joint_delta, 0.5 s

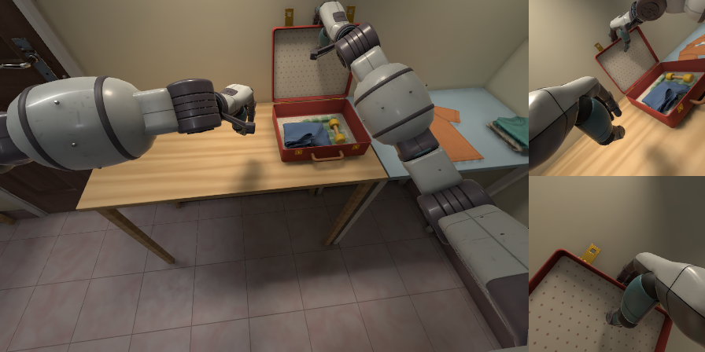R joints 70 31 -26 91 5 -40 36, 998 -273 288, 74 0 -67, 67 0 74, 58, tips 21 19 153, 30 97 154, 6 98 154. L joints 103 43 -87 123 28 -65 71, 704 -5 180, 28 -12 -95, -89 35 -30, 22, tips 21 -37 153, 30 -79 154, 6 -79 154. Torso joints 434. Base. Head -6 54. Camera 210 -8 598, 59 -6 -81, -10 -99 0

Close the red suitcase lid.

R495498501498495505501499t500500500i500500500m500500500 L500500500500500500500499t500500500i501500500m500500500 B500500500
